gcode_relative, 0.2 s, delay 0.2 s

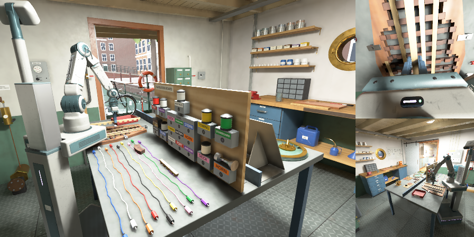R 403 -10 965, -1 0 -100, -65 -76 1, 15. Base. Camera -754 -981 1348, 91 34 -25, 34 -94 -2

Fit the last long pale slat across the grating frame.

G91 G1 X-0.3 Y-0.3 Z-14.1 A0.0 B0.0 C0.0 S0.5
